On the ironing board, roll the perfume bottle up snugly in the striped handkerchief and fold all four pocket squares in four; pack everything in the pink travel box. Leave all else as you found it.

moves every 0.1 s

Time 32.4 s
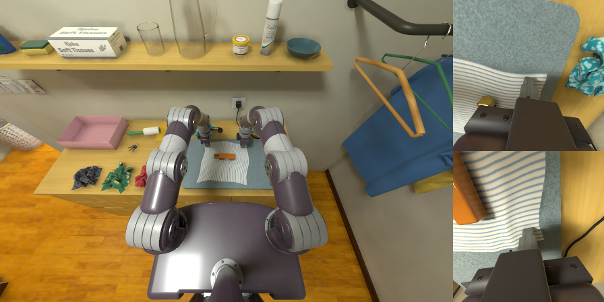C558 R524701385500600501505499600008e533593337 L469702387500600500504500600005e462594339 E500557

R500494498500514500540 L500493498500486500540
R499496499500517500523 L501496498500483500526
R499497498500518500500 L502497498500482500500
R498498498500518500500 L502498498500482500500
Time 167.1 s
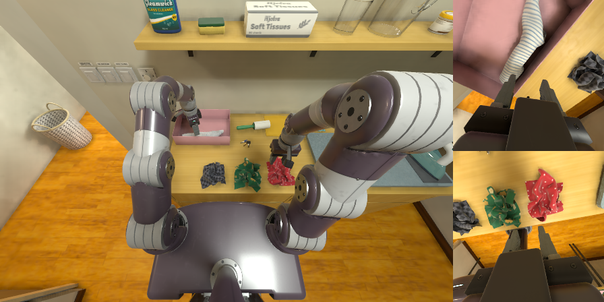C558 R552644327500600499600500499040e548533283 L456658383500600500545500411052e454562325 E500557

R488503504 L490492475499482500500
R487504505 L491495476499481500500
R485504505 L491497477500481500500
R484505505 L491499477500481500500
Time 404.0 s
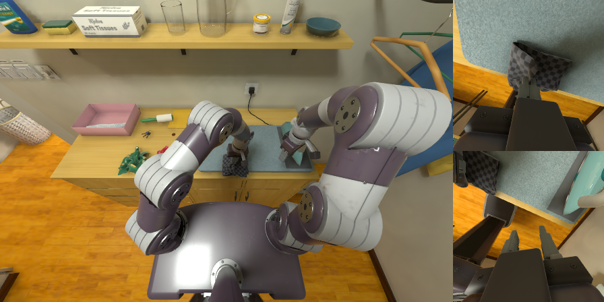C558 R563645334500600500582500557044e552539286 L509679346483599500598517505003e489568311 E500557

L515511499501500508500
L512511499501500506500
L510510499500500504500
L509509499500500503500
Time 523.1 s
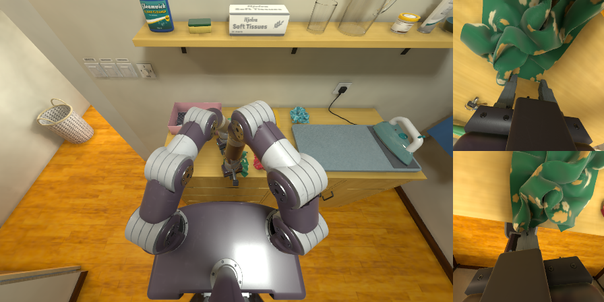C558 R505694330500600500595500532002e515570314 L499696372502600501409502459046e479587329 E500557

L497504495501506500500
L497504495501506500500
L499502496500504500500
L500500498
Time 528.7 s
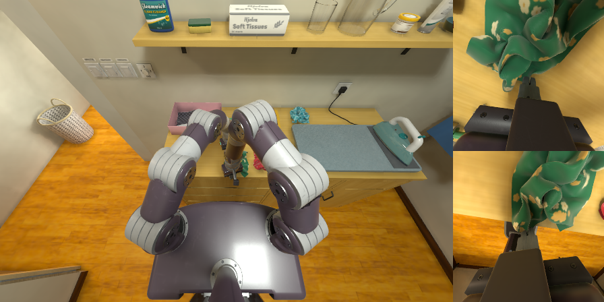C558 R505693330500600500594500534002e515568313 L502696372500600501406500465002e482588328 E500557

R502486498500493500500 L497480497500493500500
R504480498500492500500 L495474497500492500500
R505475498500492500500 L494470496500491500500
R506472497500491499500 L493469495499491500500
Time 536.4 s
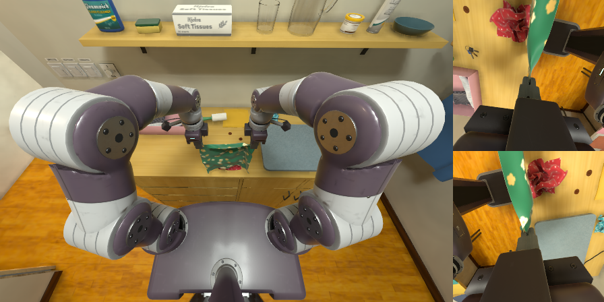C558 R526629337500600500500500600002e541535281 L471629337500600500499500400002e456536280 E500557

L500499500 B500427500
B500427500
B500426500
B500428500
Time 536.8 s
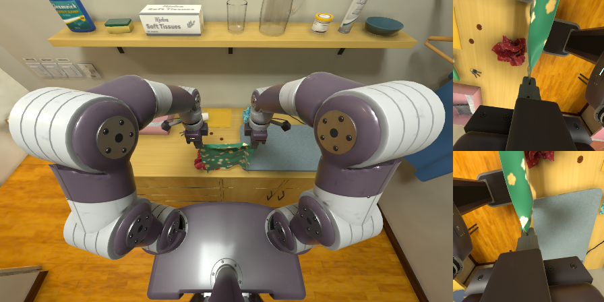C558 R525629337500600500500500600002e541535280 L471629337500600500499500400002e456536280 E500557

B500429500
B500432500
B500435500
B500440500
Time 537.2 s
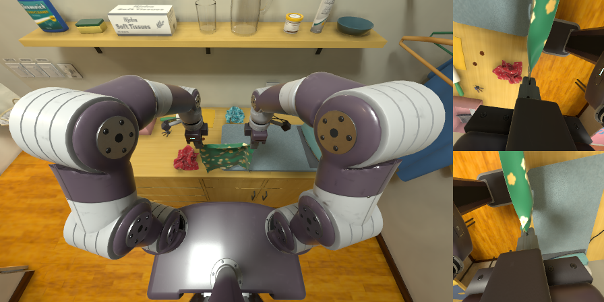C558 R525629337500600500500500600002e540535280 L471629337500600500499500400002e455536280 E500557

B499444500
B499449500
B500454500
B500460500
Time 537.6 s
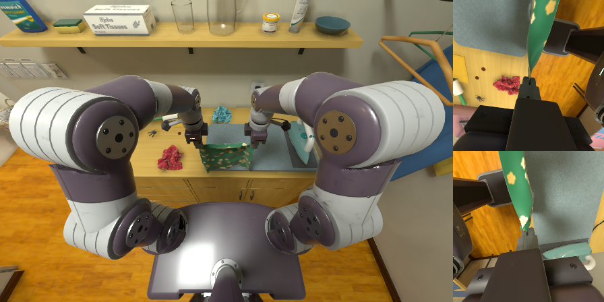C558 R525629337500600500500500600002e540535281 L471629337500600500499500400002e455536280 E500557

B500467500
B500474500
B500481500
B500488500
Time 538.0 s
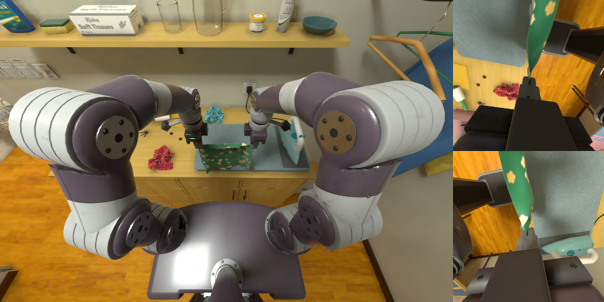C558 R525629337500600500500500600002e540535280 L470629337500600500499500400002e455536280 E500557

B500495500
hold
hold
hold
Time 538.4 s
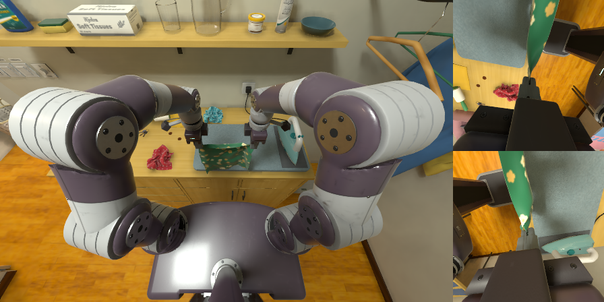C558 R526629337500600500500500600002e541535280 L471629337500600500499500400002e456536280 E500557

hold
hold
hold
hold
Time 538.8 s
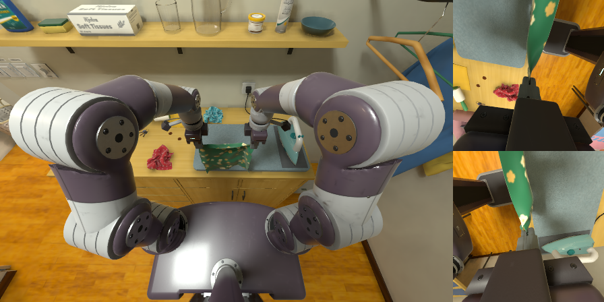C558 R525629337500600500500500600002e541535280 L471629337500600500499500400002e456536280 E500557

hold
hold
hold
hold
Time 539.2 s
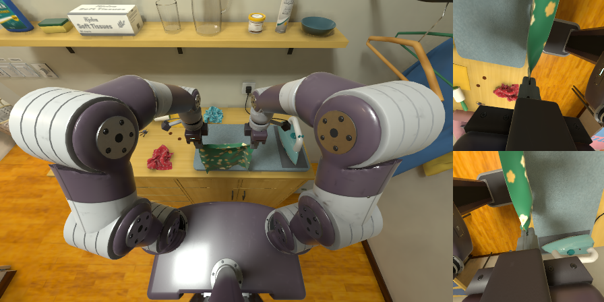C558 R526629337500600500500500600002e541535280 L471629337500600500499500400002e456536280 E500557

hold
hold
hold
hold
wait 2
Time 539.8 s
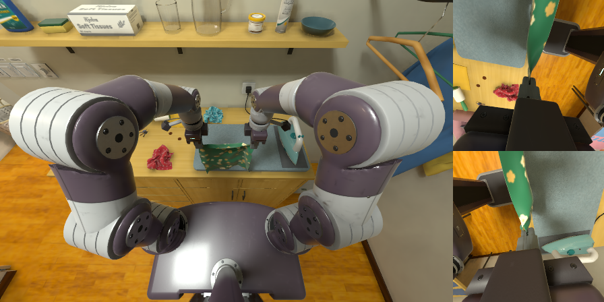C558 R526629337500600500500500600002e541535280 L471629337500600500499500400002e456536280 E500557

hold
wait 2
R500504489 L500504489
R500510479 L500510479
R500513478e501500492 L500513477e499495493
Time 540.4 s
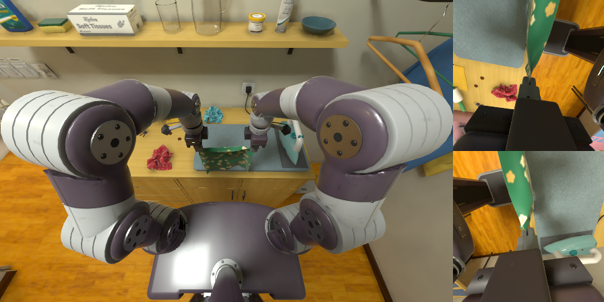C558 R526632332500600500501500600002e541534278 L471631333500600501499501400002e456536277 E500557

R500515483500500501500 L500516482e501496500
R500521490 L500521490e503501507
R500526495 L500527495e504505513
R500531497 L500531497e506507518
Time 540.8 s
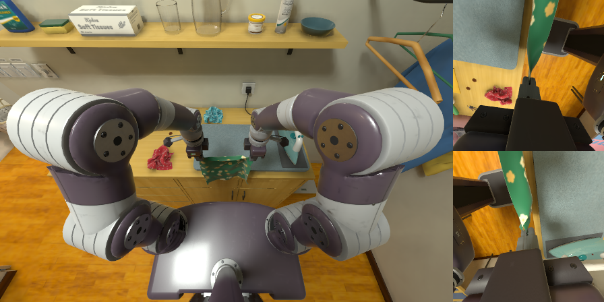C558 R526641328500600500501500600002e540536280 L471641328500600500499500400002e457536280 E500557

R499533498 L500533498e507509522
R499532497 L499531498
R500527498 L499527499
R500522502 L500522502
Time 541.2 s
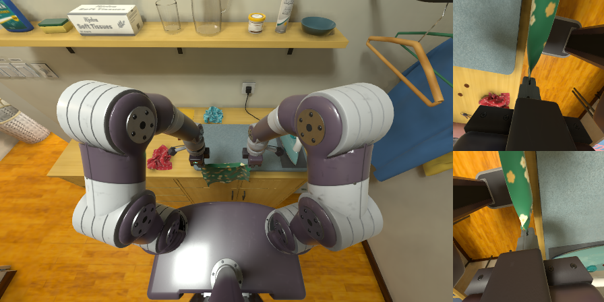C558 R526654327500600499501501600002e538540288 L471654327500600500499500400002e459540289 E500557

R500516507 L500516506
R500513513 L500513512
R501511517 L500511517
R500511520 L500510520
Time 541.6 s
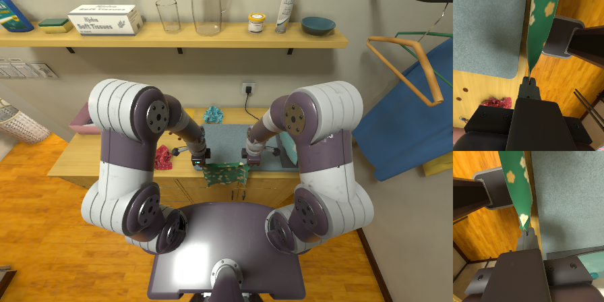C558 R526661332500600499501501600002e536545297 L471661333500600500499500400002e461544297 E500557

R500510521 L500510522
R500511522 L500511522
R501511522 L500512522
R500512523 L500512524
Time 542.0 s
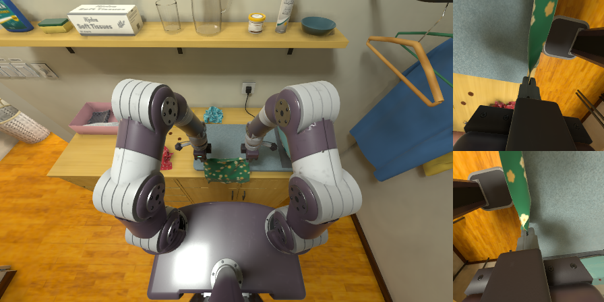C558 R526666342500600499501501600002e535550305 L471666342500600500499500400002e462550306 E500557

R500512525 L500512525
R500512527 L500512526
R501511527 L500511527
R501510526 L500510527
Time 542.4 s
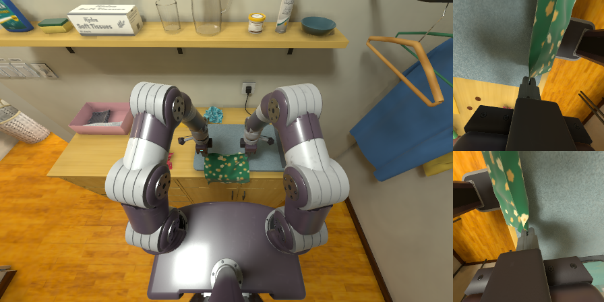C558 R526672353500600499501501600002e535558314 L471672354500600500499500400002e463557315 E500557

R500509526 L500509525
R500508524502500500500 L500508524
R500507523 L500507524502500500500
R501506524503500500500 L500507523503500500500
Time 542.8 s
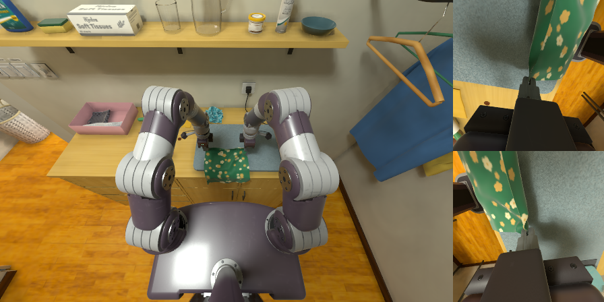C558 R526676364500600500501500600002e535564321 L471676365500600500499500400002e463564321 E500557

R501506523 L500506523
R500506523503500500500 L500505523502500500500
R500505523 L500505522503500500500
R500504521502500500500 L500504521
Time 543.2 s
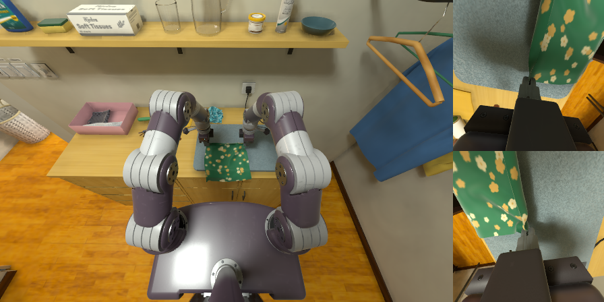C558 R526679374500600503501497600002e535570326 L471679375500600503499503400002e463570326 E500557

R500503520503500500500 L500504520502500500500
R501503519 L500503519503500500500
R501502518502500500500 L500502518
R500502518503500500500 L500502517502500500500
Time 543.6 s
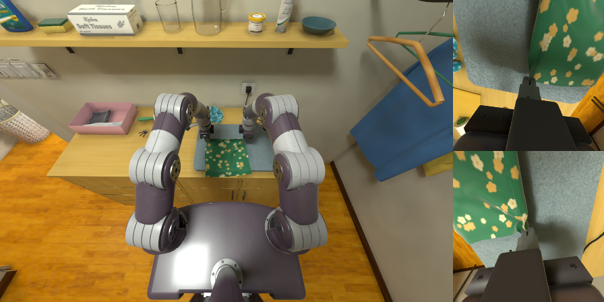C558 R526680383500600505501495600002e535576329 L471680383500600506499506400002e463575330 E500557

R500502517 L500502517503500500500
R500501516502500500500 L500501517
R500501515503500500500 L500501516502500500500
R500501515 L500501515502500500500
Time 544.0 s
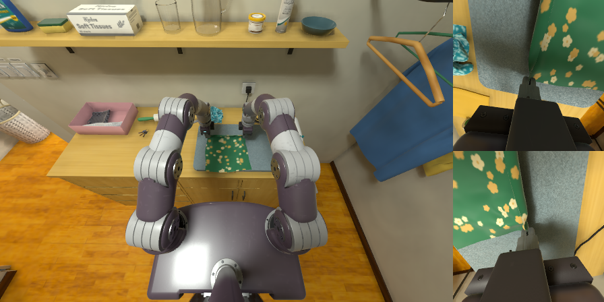C558 R526682391500600508501492600002e535581332 L471681391500600508499508400002e463580333 E500557

R500500514502500500500 L500500513503500500500
R500500508 L500499508
hold
hold
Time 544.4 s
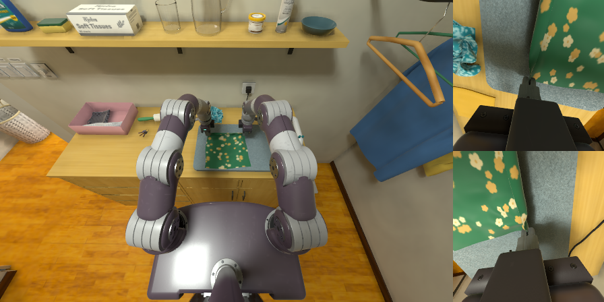C558 R526682395500600510501490599002e535583333 L471682395500599511499511401002e462583334 E500557

R500498498
hold
hold
hold
hold
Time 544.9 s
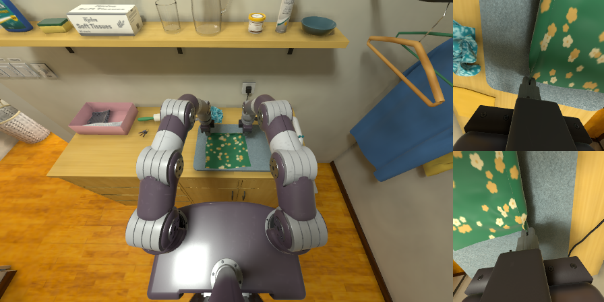C558 R526682395500599510501490599002e535583333 L471682395500599511499511401002e462583334 E500557

R502493495 L499493495499500500500
R504486491499500500500 L498486491498499500500
R505484488498500500500 L498484487497499500500
R505485486497500499500 L498485485497500500500
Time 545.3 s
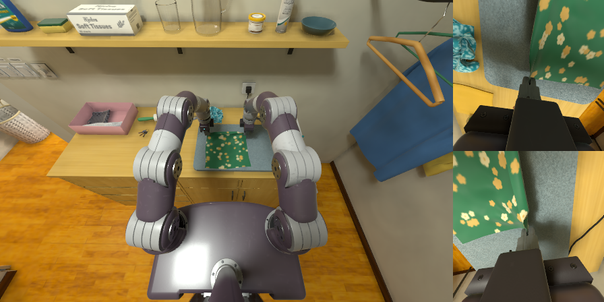C558 R527677391500600509501491600002e536579331 L471677391500600508500508400002e462578332 E500557

R505485483497500499500 L498486482497500500500
R505486481497500500500 L498486479497500500500
R504488478497500500500 L498488476497500500500
R504491476497500500500 L498491474
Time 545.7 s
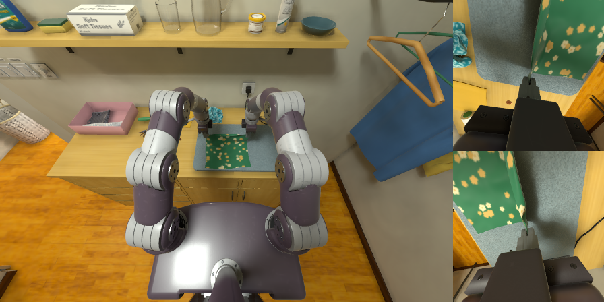C558 R529672383500600505501495600002e537571327 L470672383500600505500505400002e461571328 E500557

R504495476 L499494474497500500500
R504498477497500500500 L499498475497500500500
R503500477 L499500476497500500500
R503502477497500499500 L499502475497500501500
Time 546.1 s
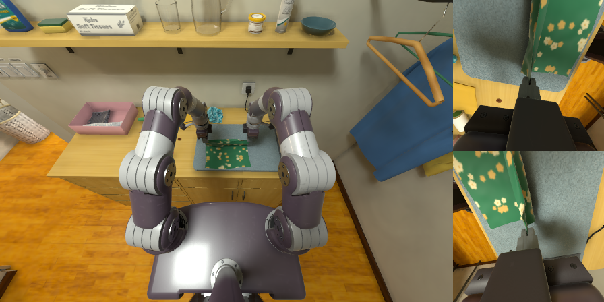C558 R530671374500600502501498600002e538566323 L470671373501600501500501400002e461565323 E500557

R502506476 L499505475
R502510476 L499510475
R502513478 L498514477
R502517479500500500500 L498517478
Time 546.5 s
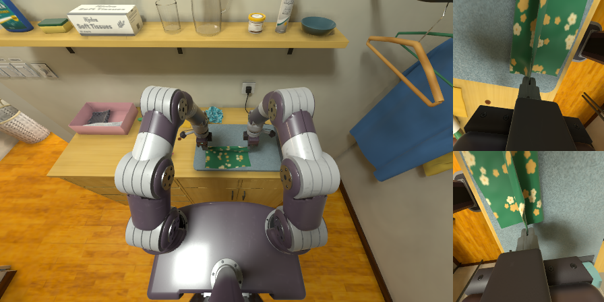C558 R530676365500600500501500600002e537564321 L470676363500600500500500400002e462563321 E500557

R502520480 L498519479
R502519482 L499520480
R501518485 L499519482
R501517487 L498517486
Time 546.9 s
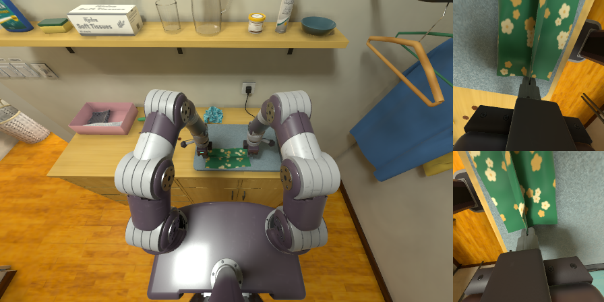C558 R531684358500600500501500600002e537567321 L470684356500600500500500400002e463566321 E500557

R501514491 L498514490
R501511493 L499511492
R501508496 L499508494
R501506497 L498506496
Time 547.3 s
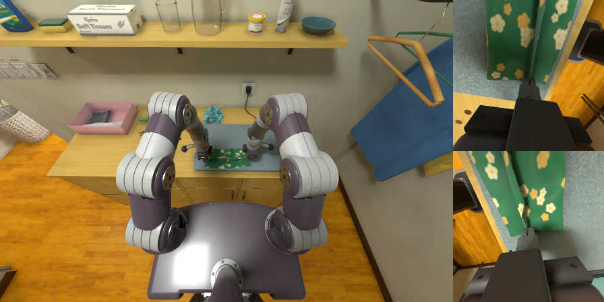C558 R531688356500600500501500600002e536569323 L470688353500600500499500400002e463568322 E500557

hold
hold
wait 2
R500502500 L499502499
R499503500500499499500 L500503499
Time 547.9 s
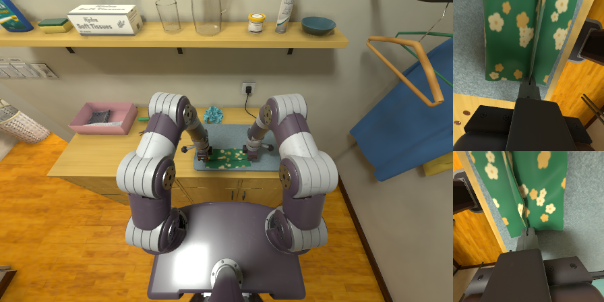C558 R530689355500600500501500600002e536570323 L470689353500600500500500400002e463569323 E500557

L499502500
hold
R501500499 L499500499
hold
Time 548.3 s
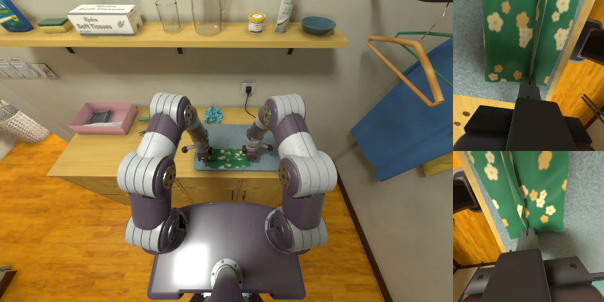C558 R530690355500600500500500600002e536571323 L470690353500600500499500400002e464569323 E500557

hold
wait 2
L499501499
R500501499500500500514 L499501499500500500515
R500501498500500500507 L499501498500500500507
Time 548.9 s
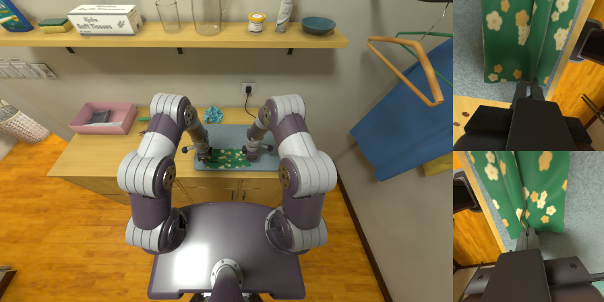C558 R530690355500600500500500600016e536571323 L470690353500600500499500400017e464570323 E500557

R501500496500500499512 L499500496500500501503
R500499495 L500499495
R500499495500500500507 L500499495500500500515
R500499495 L500499495
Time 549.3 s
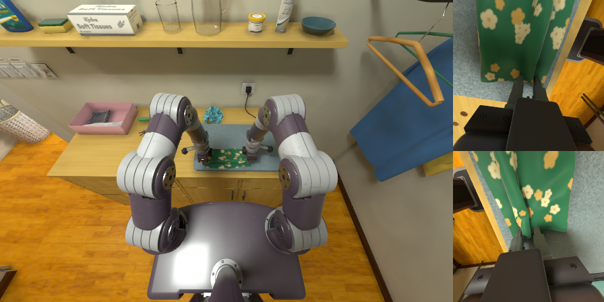C558 R530690354501600500500500600023e536570323 L470690351500600500499500400023e464569323 E500557

R500500495500500500507 L500499495500500500507
R500500495 L500499495
R500499495500500500507 L500500495500500500507
R500499495 L500500495
